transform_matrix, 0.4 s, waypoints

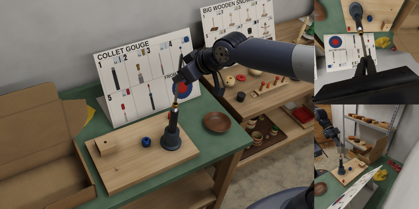R 515 218 350, 55 29 -78, -46 89 1, 9. Camera -105 562 959, 63 -29 -72, -37 -93 4
matrix: -0.700 -0.457 0.549 0.515 -0.353 0.889 0.291 0.218 -0.621 0.010 -0.783 0.350; gripper: 0.009

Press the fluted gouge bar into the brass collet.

matrix: -0.700 -0.457 0.549 0.515 -0.353 0.889 0.290 0.217 -0.621 0.010 -0.784 0.342; gripper: 0.000
